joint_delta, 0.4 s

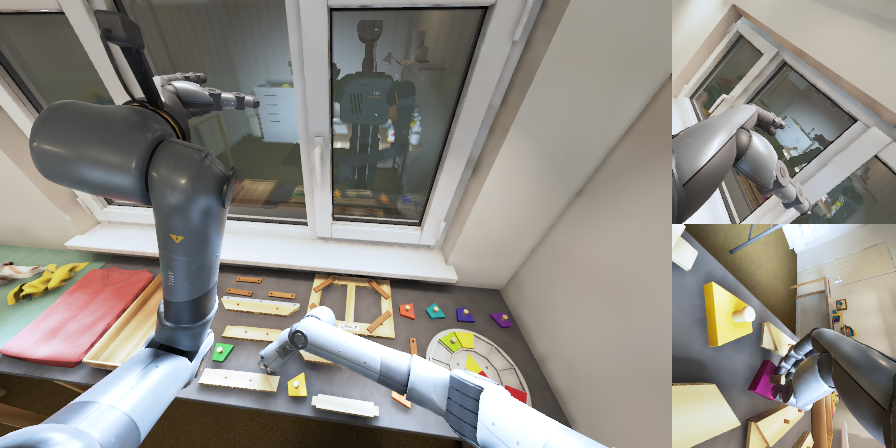R joints 30 10 -64 80 69 -47 -102, 409 190 35, 37 44 -82, -75 66 1, 10, tips 17 31 123, 25 60 125, 6 57 125, -13 40 67. L joints 40 16 -9 138 -12 -91 105, 544 183 705, 85 -52 -8, -52 -85 -10, 96, tips 17 13 122, 29 -106 123, 6 -107 125, -18 -107 121. Torso joints 744. Base. Camera 136 1 770, 78 1 -63, 1 -100 0

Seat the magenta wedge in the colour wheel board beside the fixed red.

R500500500500500500500490t502517495i499491497m500492497r500500497 B500500500
